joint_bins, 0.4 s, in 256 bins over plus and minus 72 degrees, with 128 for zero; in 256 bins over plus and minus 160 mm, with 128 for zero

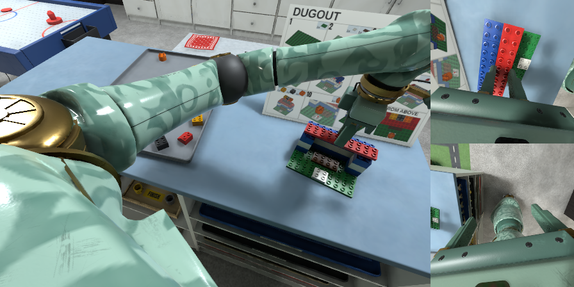R joints 156 75 -97 129 -113 149 -141, 339 -323 296, 0 0 -100, -63 -78 0, 110. L joints 91 16 -62 76 121 -138 32, 610 96 96, 0 0 -100, -96 -29 0, 25. Torso joints 179. Base. Head 50 51. Camera 191 58 444, 41 48 -78, 76 -65 0

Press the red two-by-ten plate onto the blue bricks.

128 128 128 128 128 128 128 255 125 128 129 129 124 130 125 1 128 128 128 128 128 128
